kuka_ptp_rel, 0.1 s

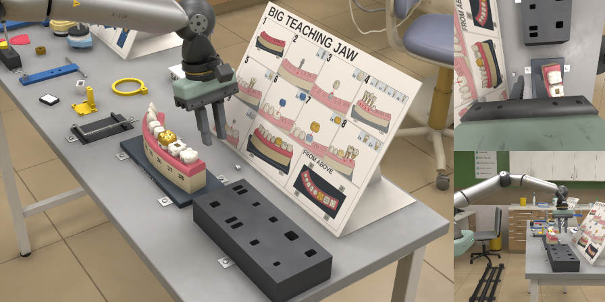R joints -32 60 -56 68 37 68 -108, 693 13 105, 4 -21 -98, -100 -3 -3, 22. Torso joints 535. Camera 112 -910 809, 46 69 -56, 83 -55 0

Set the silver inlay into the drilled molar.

PTP_REL {A1 2.98, A2 0.41, A3 2.27, A4 -2.36, A5 2.19, A6 1.41, A7 -0.06}
